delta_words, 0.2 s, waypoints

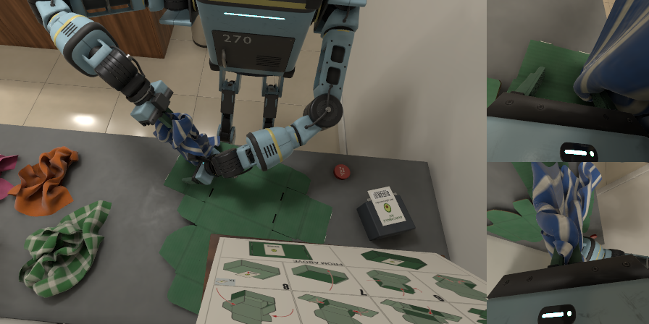R -164 659 433, 55 81 -19, 34 -1 94, 6. L -152 878 404, -64 73 24, 35 0 94, 84. Base. Camera 896, 3 90 44, 100 -3 0

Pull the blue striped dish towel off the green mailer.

R left 2 near 2 tipaway 0 close 1 L right 1 down 22 tipright 2 B500500500
